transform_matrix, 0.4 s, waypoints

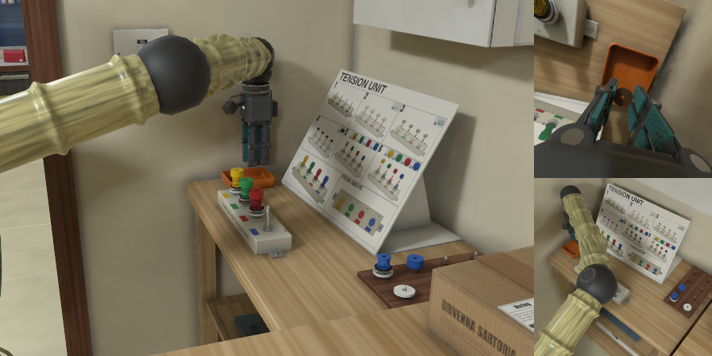R 609 480 30, 0 0 -100, -38 93 0, 27. Camera 701 -866 443, -5 94 -33, 100 5 0
matrix: -0.926 -0.377 0.001 0.609 -0.377 0.926 0.003 0.480 -0.003 0.003 -1.000 0.030; gripper: 0.027

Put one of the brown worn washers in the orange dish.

matrix: -0.925 -0.379 0.006 0.608 -0.379 0.925 0.005 0.480 -0.007 0.003 -1.000 0.021; gripper: 0.025
